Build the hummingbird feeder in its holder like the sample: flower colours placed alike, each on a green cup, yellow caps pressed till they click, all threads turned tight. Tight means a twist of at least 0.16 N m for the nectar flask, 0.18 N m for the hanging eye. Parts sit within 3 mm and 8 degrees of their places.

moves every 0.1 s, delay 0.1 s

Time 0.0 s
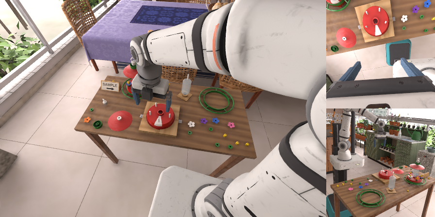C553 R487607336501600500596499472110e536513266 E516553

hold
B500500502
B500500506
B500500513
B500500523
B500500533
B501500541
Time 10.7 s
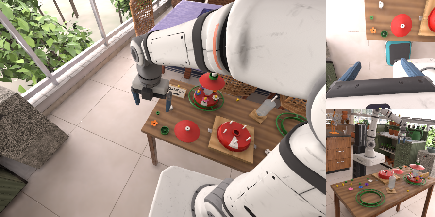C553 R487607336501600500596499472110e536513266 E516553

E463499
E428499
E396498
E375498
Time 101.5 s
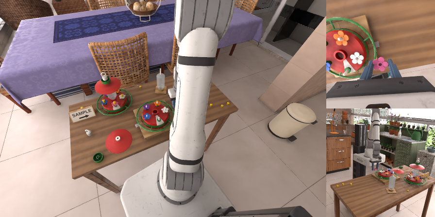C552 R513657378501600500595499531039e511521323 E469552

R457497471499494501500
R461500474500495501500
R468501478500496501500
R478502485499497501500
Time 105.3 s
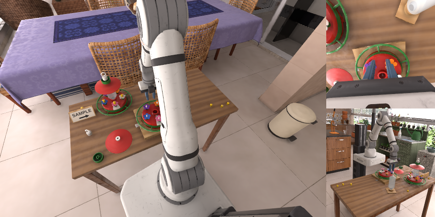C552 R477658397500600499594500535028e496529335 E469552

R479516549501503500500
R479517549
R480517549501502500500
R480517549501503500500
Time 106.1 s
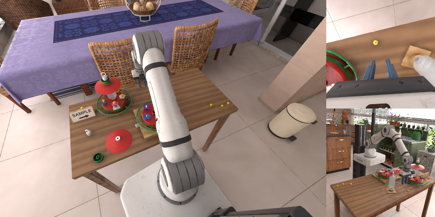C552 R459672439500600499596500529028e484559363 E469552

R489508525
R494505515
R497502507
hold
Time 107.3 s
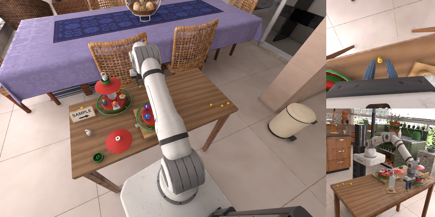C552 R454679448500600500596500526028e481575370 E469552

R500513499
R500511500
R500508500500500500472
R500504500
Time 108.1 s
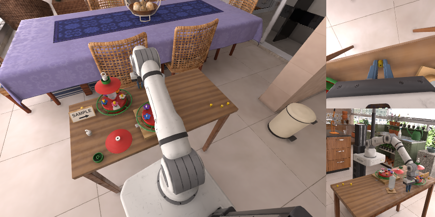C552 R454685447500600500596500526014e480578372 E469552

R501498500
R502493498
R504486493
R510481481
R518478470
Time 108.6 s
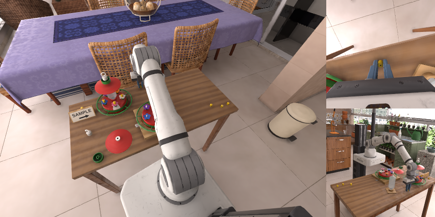C552 R455682446500600500596500527014e481575371 E469552

R524477461
R526477457
R526477455
R526477455
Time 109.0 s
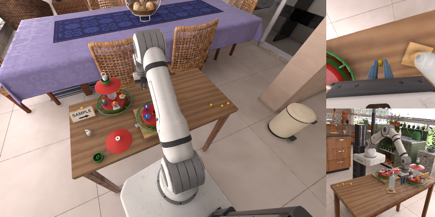C552 R464673431500600500596500527014e486556361 E469552

R527478455
R527478455
R527478455
R527478456
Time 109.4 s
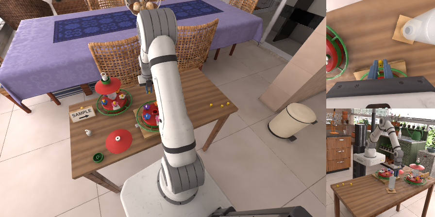C552 R475663412500600500596500527014e493539348 E469552

R524484459
R521490465
R515497476
R509502485
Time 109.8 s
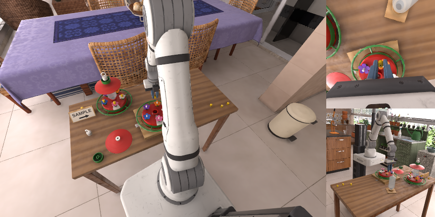C552 R485656395500600500596500527014e499528335 E469552

R504503493
hold
hold
hold
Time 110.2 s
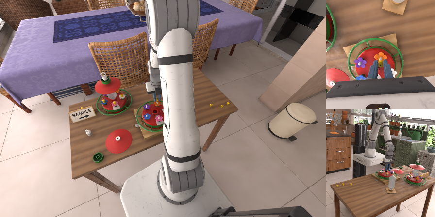C552 R488657391500600499596500527014e500526333 E469552

R500506501
R500512501
R500513501
R500510500
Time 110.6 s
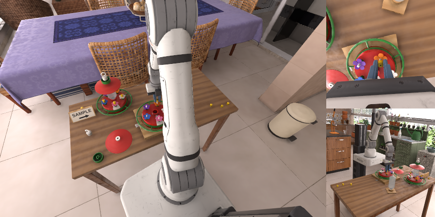C552 R488660391500600499596500527014e500528335 E469552

R500508500
R500509500
R500509500
R500507500
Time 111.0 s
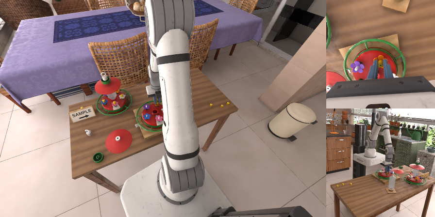C552 R488664391500600499596500527014e499529338 E469552

R500508501
R500509501
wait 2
R500505501
R500501501
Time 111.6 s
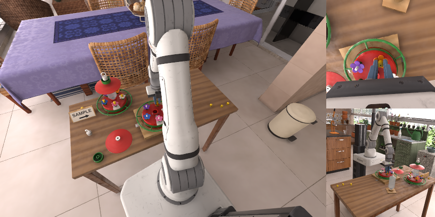C552 R487664392500600500596500527014e499530338 E469552

R500499501
R500498501
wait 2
R500499501
hold
R500500501
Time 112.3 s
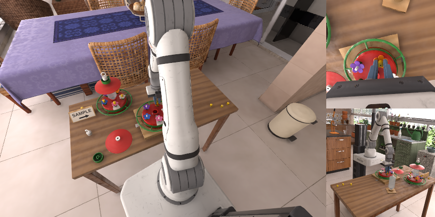C552 R488663391500600499596500527014e499529338 E469552

R500501501501500500511
R500500501
hold
R500498499
R500496499
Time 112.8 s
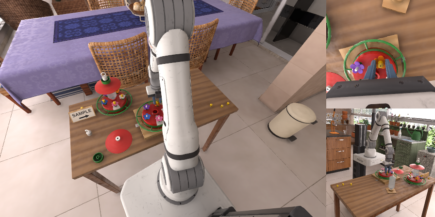C552 R488664392500600500596500527025e499529337 E469552

R501491500
R503486500
R509483501
R517484503500501500503
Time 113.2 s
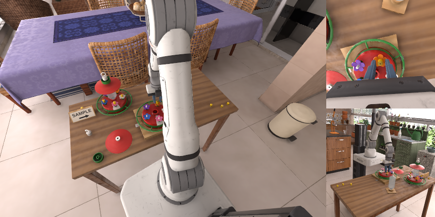C552 R488660392500600500596500527025e500528335 E469552

R531492505500502500500
R543500507500502500500
R551507508500502500500
R553510509500503499500
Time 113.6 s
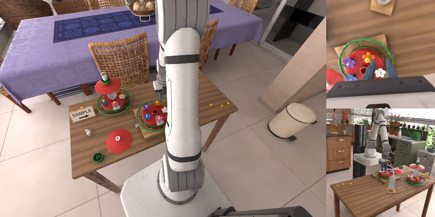C552 R500656394500600500597500525028e506526333 E469552

R553512509500503499500
R552513508500502499500
R553513508500502500500
R553513509500503500500
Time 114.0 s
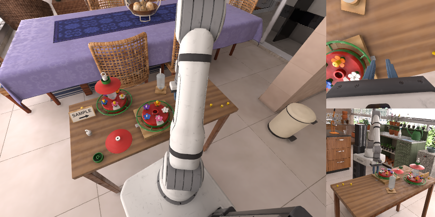C552 R525662398500600500598500521028e520531340 E469552

R553513509500503499500
R552512509500503499500
R552512508
R553513508500502499500
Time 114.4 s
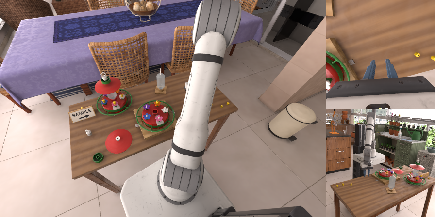C552 R545667401499600500599501517028e529535344 E469552

R553513508500503499500
R551512509500503499500
R546510507
R538509506501502499500
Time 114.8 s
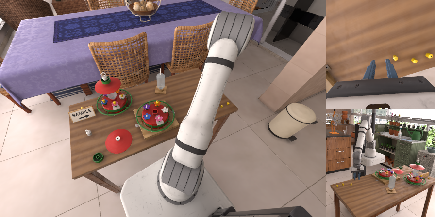C552 R567672405500600499599500513028e541543349 E469552

R527506504
R516504503500501500500
R507501502
hold
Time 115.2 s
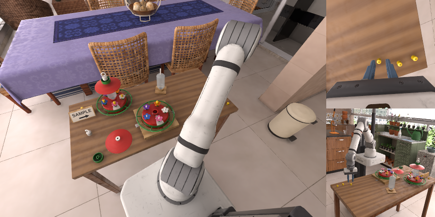C552 R579675407500600500599500511028e548548350 E469552

R500499500
hold
R499501499
R497503495
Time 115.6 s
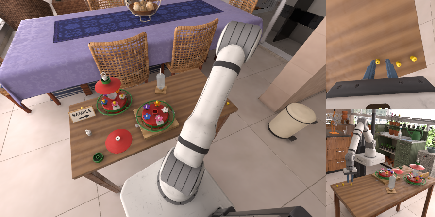C552 R579675407500600500599500511028e548549350 E469552

R494506491
R494509491
R496511495
R499515498
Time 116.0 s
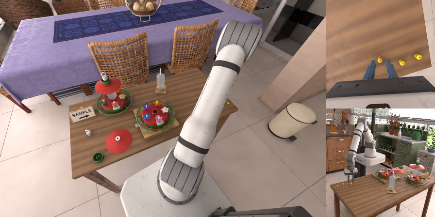C552 R577678404500600500599500511028e548548350 E469552

R500516499
R500513500
R500508500500500500472
hold
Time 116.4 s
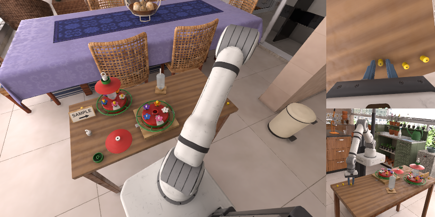C552 R577684403500600499599500511028e550552353 E469552

R500501500
hold
hold
hold
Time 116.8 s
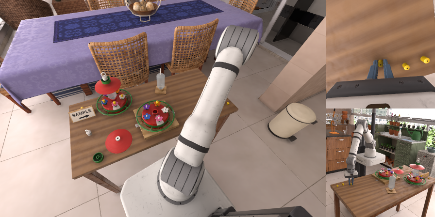C552 R577684403500600500599500511014e550552353 E469552

R500499500
R498494499
R494488498
R483484494
R471483491
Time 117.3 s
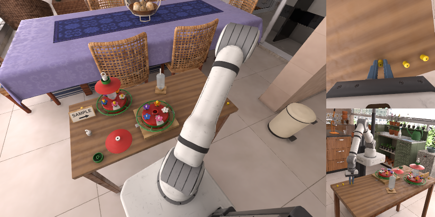C552 R575681403500600500599500511014e548550352 E469552

R461482488
R455482486
R453483485
R452484485
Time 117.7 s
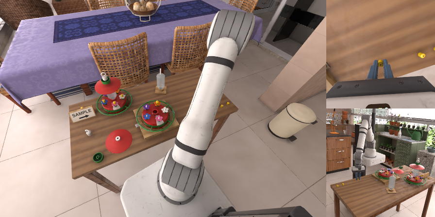C552 R559674397500600500599500512014e539541347 E469552

R452484484
R453483485
R453483485
R452483485
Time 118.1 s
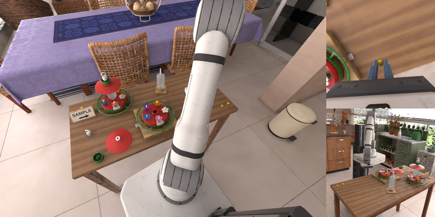C552 R539667391501600500599499511014e527532340 E469552

R452484485
R452484485
R453484485
R454485485
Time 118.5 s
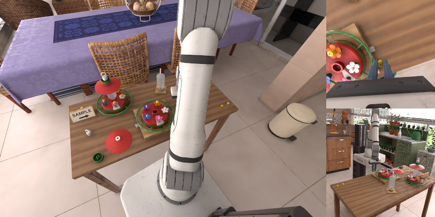C552 R518660384501600500599499511014e516525332 E469552

R458490487
R465496489
R476502493
R486504496
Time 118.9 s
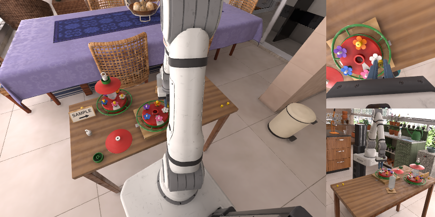C552 R502656379501600500599499512014e508522325 E469552

R494503499
hold
hold
hold
R500504500
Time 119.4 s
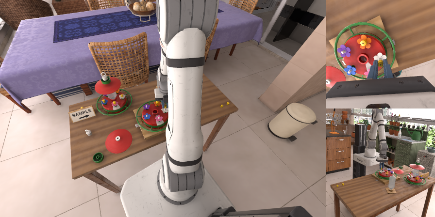C552 R500657379500600500599500511014e506522325 E469552

R499508499
R499510499
R500509500
R500508500
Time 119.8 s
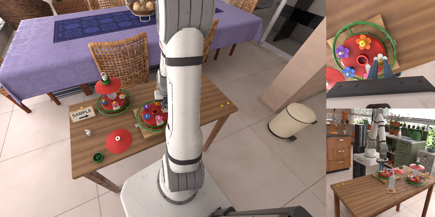C552 R499661378500600500599500512014e506523328 E469552

R500508500
R500509500
R500508500
R500508501
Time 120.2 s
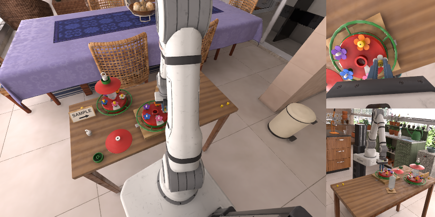C552 R499663379500600500599500512014e505525331 E469552

R500509501
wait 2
R500505501
R500500501
R500499501
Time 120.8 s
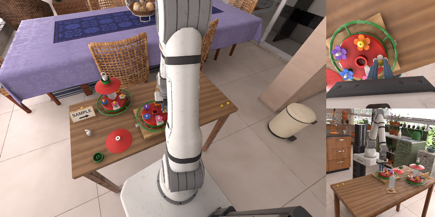C552 R499663379500600500599500512014e505525331 E469552

R500498501
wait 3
R500500500
R500501500
R500502500
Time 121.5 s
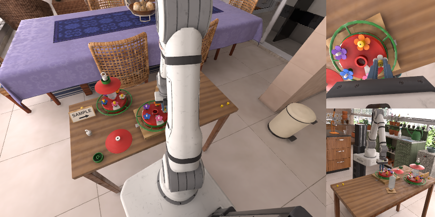C552 R499663378500600499599500512014e505524330 E469552

R500502501500500500511
R500501501
R500500501
R500499501
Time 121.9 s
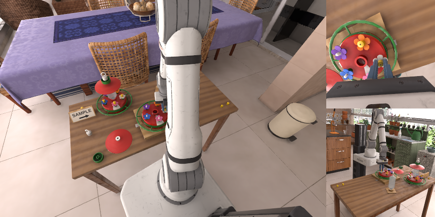C552 R499663378500600499599500512018e505525330 E469552

R500497500
R501491500
R502486500
R508484501
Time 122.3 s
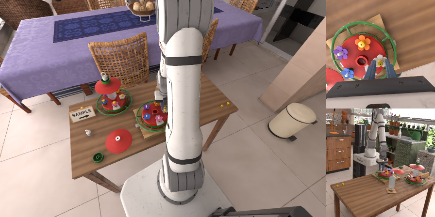C552 R500661379500600500599500512025e506524329 E469552

R516485504500500500503
R530491508
R541498511
R548505512
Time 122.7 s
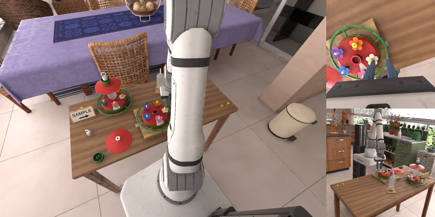C552 R509656381500600500599500512028e509522325 E469552

R550509513
R551512513
R551512514
R551511514
